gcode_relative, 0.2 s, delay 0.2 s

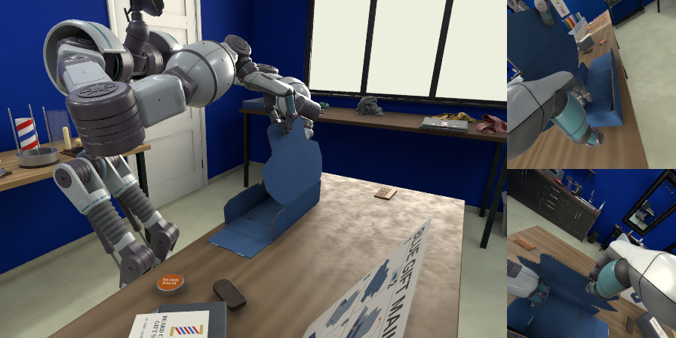R 671 -132 270, 19 -4 -98, 94 -27 19, 0, tips 21 48 154, 27 66 155, 6 66 154. L 686 13 72, 1 -9 -100, -9 99 -9, 77, tips 22 -9 154, 30 -106 155, 6 -108 155. Base. Camera 853 -1024 461, -27 90 -33, 96 29 1

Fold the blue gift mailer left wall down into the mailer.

T2 G91 G1 X0.3 Y0.3 Z-0.1 A0.2 B0.0 C-0.1 S77.0
